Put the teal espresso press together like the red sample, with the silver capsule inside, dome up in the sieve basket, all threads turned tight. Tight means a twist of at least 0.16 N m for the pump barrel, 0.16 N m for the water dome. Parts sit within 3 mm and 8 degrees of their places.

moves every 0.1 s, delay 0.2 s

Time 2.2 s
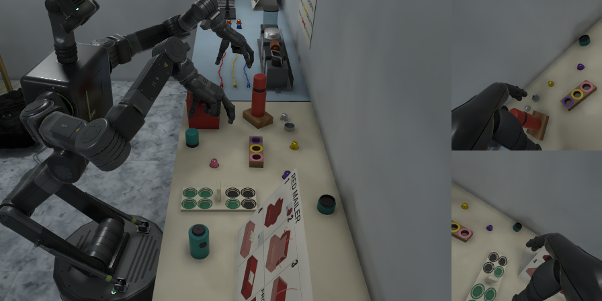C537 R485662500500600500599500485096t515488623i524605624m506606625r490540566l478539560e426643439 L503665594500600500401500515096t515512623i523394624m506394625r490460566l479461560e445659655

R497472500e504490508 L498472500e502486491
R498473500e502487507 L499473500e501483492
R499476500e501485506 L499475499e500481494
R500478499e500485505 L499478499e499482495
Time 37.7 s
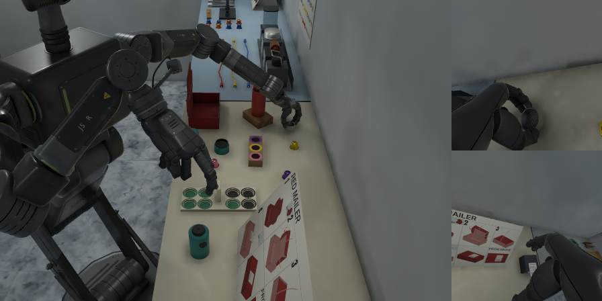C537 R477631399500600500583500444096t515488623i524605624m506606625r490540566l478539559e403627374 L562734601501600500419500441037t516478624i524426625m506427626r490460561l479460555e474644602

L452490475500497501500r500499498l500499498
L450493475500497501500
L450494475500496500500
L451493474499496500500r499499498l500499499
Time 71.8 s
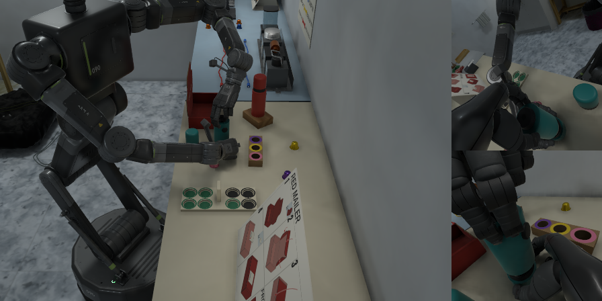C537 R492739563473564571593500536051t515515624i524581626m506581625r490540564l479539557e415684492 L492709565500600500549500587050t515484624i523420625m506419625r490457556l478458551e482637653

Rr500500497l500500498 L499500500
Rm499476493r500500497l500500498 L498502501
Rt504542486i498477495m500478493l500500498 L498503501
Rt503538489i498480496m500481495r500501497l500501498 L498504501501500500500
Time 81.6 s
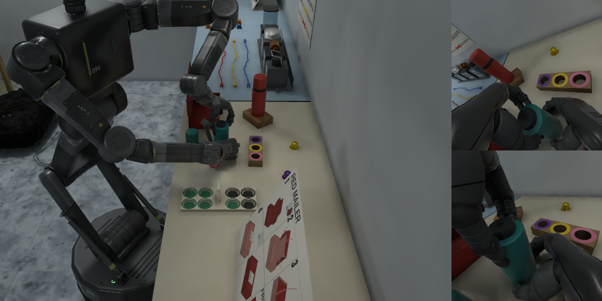C537 R492739563473564571594500535051t516514624i524580625m506579625r490543556l478542551e415684492 L492715565499600500411499455051t515487624i524421625m506421625r490457556l478459551e494626617

L499499500499523500500t500501500i500499500m500499500
L499499500500504500500t500501500i500498500m500498500e498506509
L499499499500483500500t499502500i500498500m500497500e501514491
L499499499500466500500t499504500i500496500m500495500r500501502l500500501
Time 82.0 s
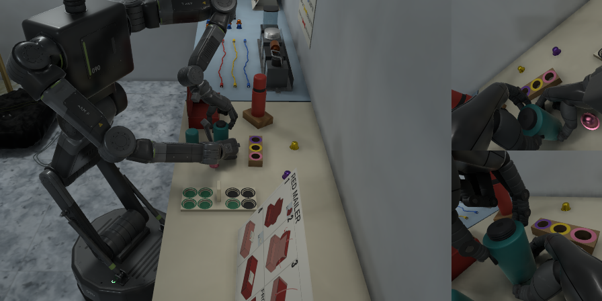C537 R492739563473565571594500535051t515514624i524580625m506579625r490543556l478542551e415684492 L492715565500600500400500499054t516489624i524419625m506420625r490457556l478459551e493628627

L499499499500454500500t500503500e505512469
L499499499500448500500r500502506l501502505
L498499499501445500500m501499500r500501504l501501503e502510470
L498499500501445500500e501501472
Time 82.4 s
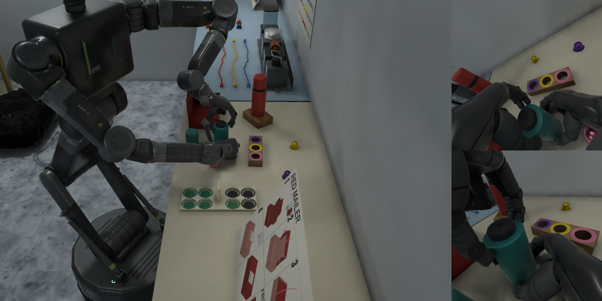C537 R492739563473564572593500536051t515514624i524580625m506579625r490543556l478542551e415684492 L492715565500600499413499451062t515492625i524415625m506415625r490458558l478459552e494634617

L499499500501445500500r500500502l500500502e501494477
L499499500500445500500t500499500e500495483
L499498499500446500500r500500502
L499498499500447500500r500500502l500500502
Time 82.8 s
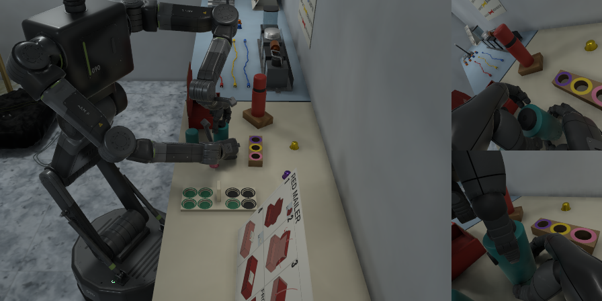C537 R492739563473564572593500536051t515514624i524580625m506579625r490543556l478542551e415684492 L492716565500600500474500403063t515492625i524415625m507415625r490459563l478460556e494634607

L499500500500446500500
L499499500500446500500r500500502
L499498500500446500500r500501501e499504521
L499499500500446500500l501501501
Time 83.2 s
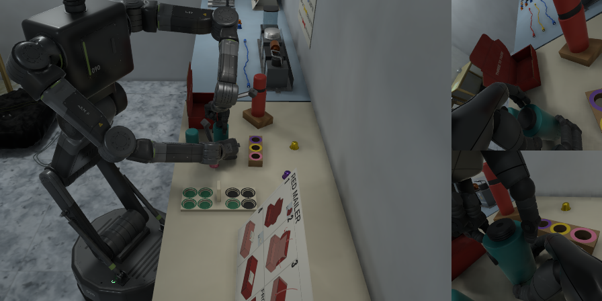C537 R492739563473564571593500536051t515514624i524580625m506579625r490543556l478542551e415683492 L492715565500600500550500413062t515492625i524415625m507415625r490459565l478460559e494638611

L499499500500446500500
L499499500500446500500
L499499500500446500500
L499499500499446499500
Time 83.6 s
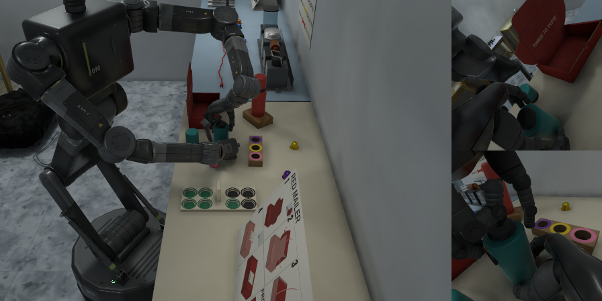C537 R492739563473564571593500536051t515514624i524580625m506579625r490543556l478542551e415684492 L492715565500600501597500474062t515492625i524415625m507415625r490460566l479461560e493640623

L499499500499445499500
L498499500499446499500
L498499500500447500500
L498499500500447499500t500497500i500503500m500503500
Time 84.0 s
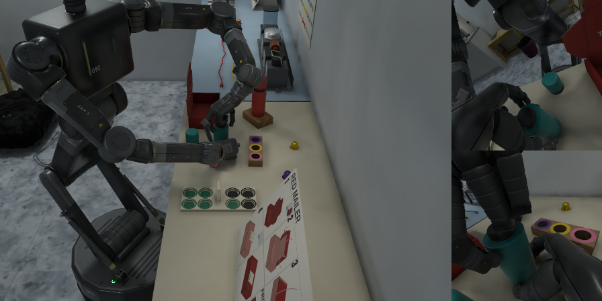C537 R492739563473565571593500536051t515514624i524580625m506579625r490543556l478542551e415684492 L492715565500600501587500550062t515492625i524415625m507415625r490460566l479461560e487639641

L498499500499452499500t500495500i500505500m500505500
L498498500499460499500i500505500m500505500
L498498499499477499500t500496500i499500500m500505500
L498498499t500496500i500499500m499500500
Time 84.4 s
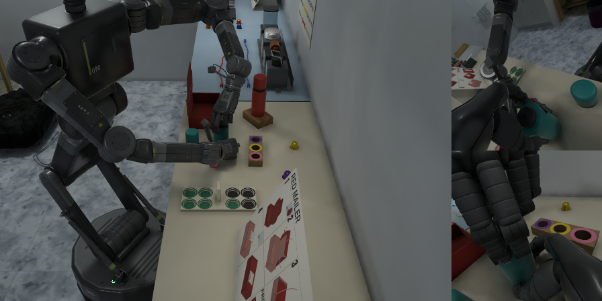C537 R492739563473564571593500536051t515514624i524580625m506579625r490543556l478542551e415684492 L492716565499600501532499595055t515488625i524418625m507418625r490460566l479461560e481637655

Lt500491499i499505499m500504499
Lt501475495i499514498m499512497r500499498l500500498
Lt503461488i498522496m499521494r500500497
Lt504458486i498523496m499521494l501500497
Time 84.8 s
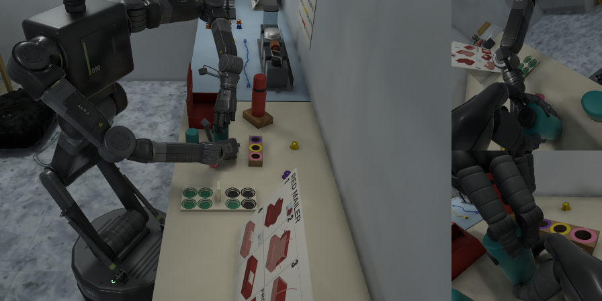C537 R492739563473564571593500536051t515514624i524580625m506579625r490543556l478542551e415684492 L492715565500600500519500598051t515485624i524419625m506420625r490460565l479461559e480636656

Lt504457485i498525495m500523493r500500497
L498498499t504458486r500500497l501499497
Lt503462488i498522496m500521494r500500497
Lt503468492i498518498m500517496r500500497l500500498
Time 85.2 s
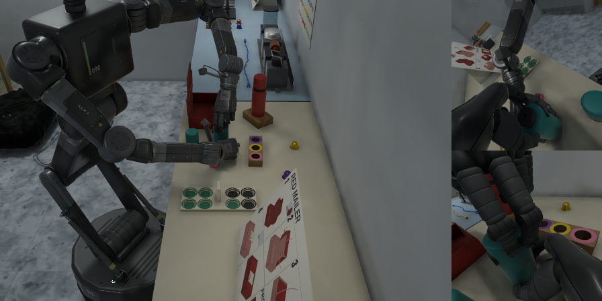C537 R492739563473564571593500536051t515514624i524580625m506579625r490543556l478542551e415684492 L492715565500600500519500598049t515484624i524420625m506421625r491460561l480461556e480636656

L498499499t502475494i498514498m500513497r499500497l500500498
Lt502481497i499511499m500510498l500500498
Lt501486498i499509499m501508499r500499498l500499498
L498499500500510500500t501486498i499508499
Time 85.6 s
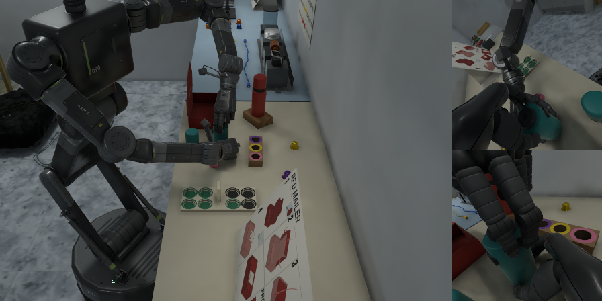C537 R492739563473564571593500536051t515514624i524580625m506579625r490543556l478542551e415684492 L492715565500600500519500598050t515485624i524420625m506421625r490460558l479460553e480636656

L498499500500525500500t501481497i499510499m500509498l500499499
L499499500500540500500t502472494i499514498m500513497r499498499
L499499499500549500500t503465491i498518497m500517495l500499499
L498499499500553500500t503463490i498519497m500518495
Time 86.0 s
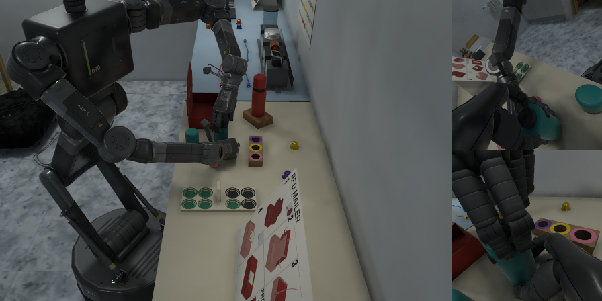C537 R492739563473564571593500536051t515514624i524580625m506579625r490543556l478542551e415684492 L492715565500600500549500587050t515486624i524420625m506421625r490459557l479459551e483638651

L498499499500553500500t503464490
L498499500501553500500t503465491i498518497m500516495
L498499500501554500500t503468492i498516497m500515496e515500452
L498499500501554500500t502471494i498514498m500513497
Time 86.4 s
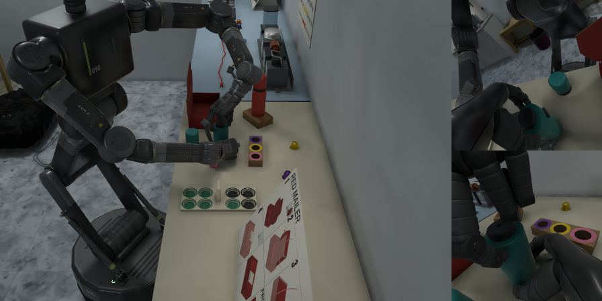C537 R492739563473564571593500536051t515514624i524580625m506579625r490543556l478542551e415684492 L492715565500600499595500531049t515486624i524421625m506421625r490458556l478458551e489641635

L499499500500554499500t502474495i499513498m500512497
L499499500500554499500t501476495i499512498m500511497
L499499500501554499500t501477496i499511499m500510498
L499499500501554499500t501478496
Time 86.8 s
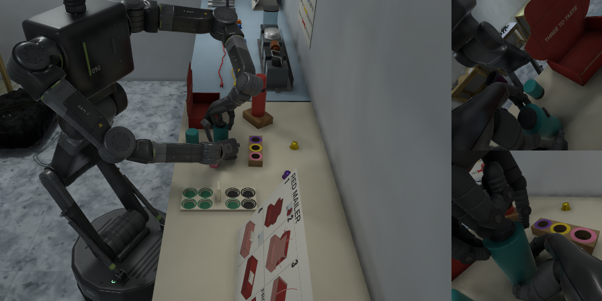C537 R492739563473564571593500535051t515514624i524580625m506579625r490543556l478542551e415684492 L491716565500600499589500455050t516486624i524421625m506421625r490458556l478458551e493640618

L499499500501554499500t501476495m500511497e502489476
L499499500500554499500t501474495i498513498m500512497
L499499500500553499500t501472494i498515498m500513497
L499499500500549499500t501470493i498516497m500514496
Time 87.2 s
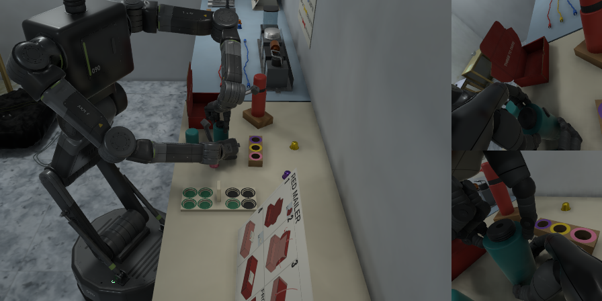C537 R492739563473564572594500535051t515514624i524580625m506579625r490543556l478542551e415684492 L491716565500600500532500405050t516486624i524420626m506421625r490458556l478458551e494637609

L499499500500544500500t501469493
L499499500500535500500
L499499500500524500500t501470493m501514496
L499499500500517499500i499515498
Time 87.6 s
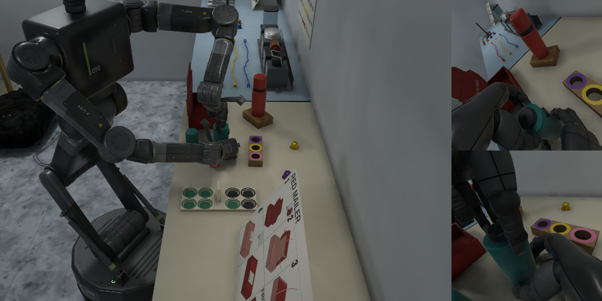C537 R492739563473564571594500535051t515514624i524580625m506579625r490543556l478542551e415684492 L491716565500600500470500405050t516486624i523421625m506422625r490458556l478458551e494634608

L499499500500515499500t500471494m501513497
L499499499500516500500
L499499499500516500500
L499499500500516500500t500473494i498514498m500512497
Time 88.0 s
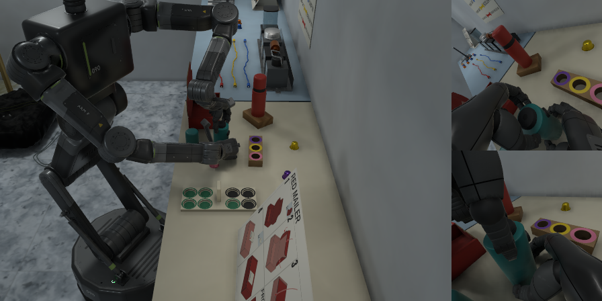C537 R492739563473564572594500535051t515514624i524580625m506579625r490543556l478542551e415684492 L492716565500600500448500415050t516486625i524421625m506421625r490458556l478458551e494632609

L498499500500515500500i498513498
L498499499500516500500t499474494
L498499499500516500500t498472494i499514498
Rt502537490i498481497m500483497 L499498499500514500500t498471494i499515498m501513497
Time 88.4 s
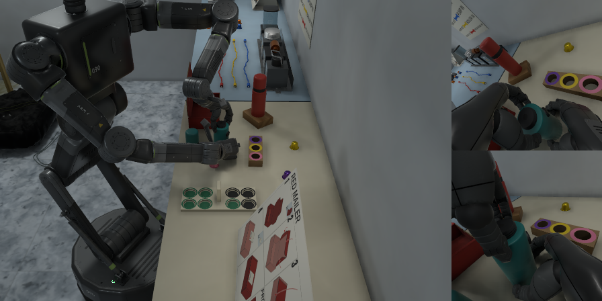C537 R492739563473564572594500535051t516514624i524580625m506579625r490543556l478542551e415684492 L492716565500600500430500428050t517486624i523420625m506422625r490458556l478458551e494630610

L499499500500510500500
L499499500500507500500
L498499499500506500500t495472494
Rt501535491m500484496 L498499499500506499500
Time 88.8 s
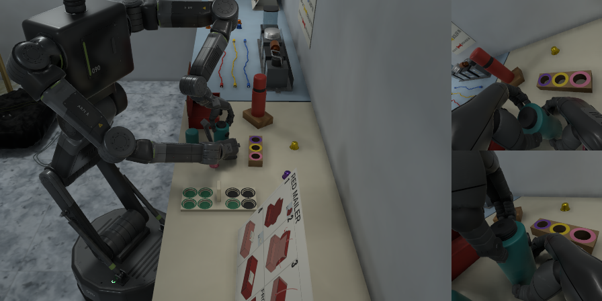C537 R492739563474564572594500535051t516514624i523580625m506579625r490543556l478542551e415684492 L492716565499600500421500439049t518485625i523420625m506422625r490458556l478458551e494629612

R499499500500500500500 L499499500500498500500
hold
hold
hold
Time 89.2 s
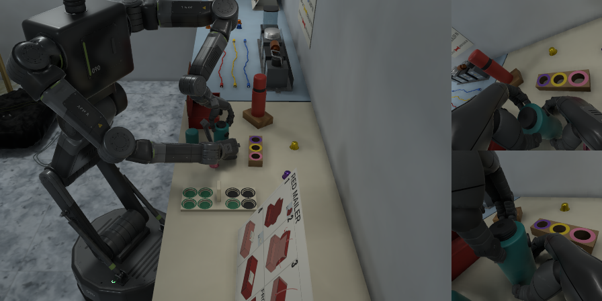C537 R492739563474565572594500534051t516513624i523580625m506579625r490543556l478542551e414684492 L492716565499600500421500439050t516485625i523420625m506421625r490458556l478458551e494629612

hold
L499498500t497484497i500508499m501508498
Rt500535491i499482497 Lt500499500i500501500m500501500
Lt500501500i500499500m500499500
L498498499t500501500i500498500m500498500
Lt499501500i500498500m500498500
L499496500t499502500i500497500m500497500
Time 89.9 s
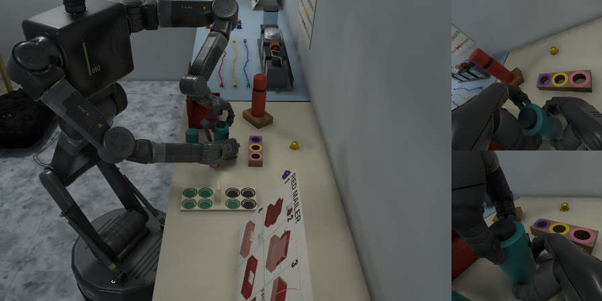C537 R492739563474565572594500534051t516513624i524580625m506579625r490543556l478542551e415684492 L492716565499600500421500439054t517488625i524418625m506419626r490458556l478458551e494629612

L499487500t499505500i500495500m500495500r500502502l500501501
L497478500t499503500i500497500m500497500r500502506l501502505
L489473503500499499500t499505500i500496500m500495500l500501504
Rt500534491i498483497m500485497 L478475507501497499500i500498500l500501503
